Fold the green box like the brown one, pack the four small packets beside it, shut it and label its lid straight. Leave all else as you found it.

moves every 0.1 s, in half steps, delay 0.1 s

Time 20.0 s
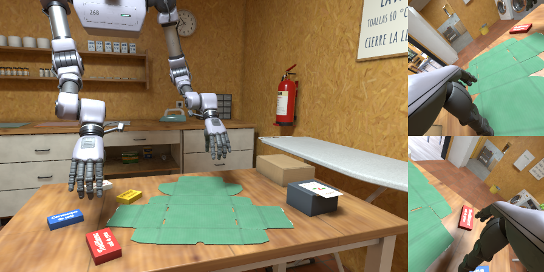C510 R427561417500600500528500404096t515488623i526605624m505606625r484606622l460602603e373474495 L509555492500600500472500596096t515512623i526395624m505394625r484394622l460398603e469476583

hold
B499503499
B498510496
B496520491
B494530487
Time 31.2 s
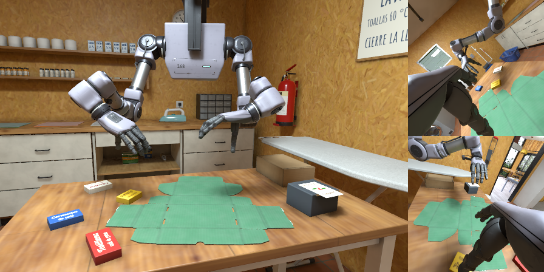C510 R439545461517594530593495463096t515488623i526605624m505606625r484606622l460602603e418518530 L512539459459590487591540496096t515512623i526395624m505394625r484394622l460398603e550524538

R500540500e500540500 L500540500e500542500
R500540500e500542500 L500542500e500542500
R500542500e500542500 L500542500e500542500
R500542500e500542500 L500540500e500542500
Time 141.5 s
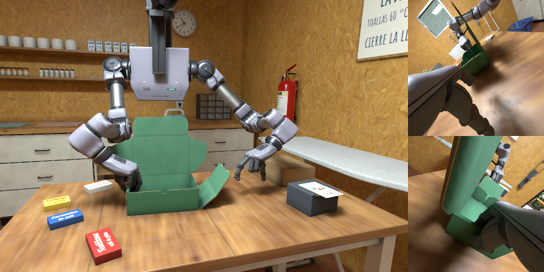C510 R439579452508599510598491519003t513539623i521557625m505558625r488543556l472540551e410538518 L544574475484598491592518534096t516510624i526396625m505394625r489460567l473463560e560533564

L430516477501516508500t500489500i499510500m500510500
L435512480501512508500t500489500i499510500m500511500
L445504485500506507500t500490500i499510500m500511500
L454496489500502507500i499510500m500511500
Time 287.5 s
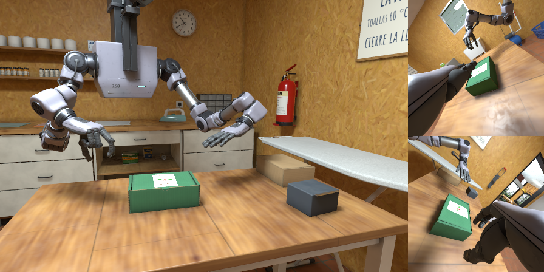C510 R417547447526597497596474491060t514509625i524584625m505584625r489540566l473537560e346548508 L521556493479597486579526555029t555396574i530357597m505347602r480353596l456378585e505534572

done
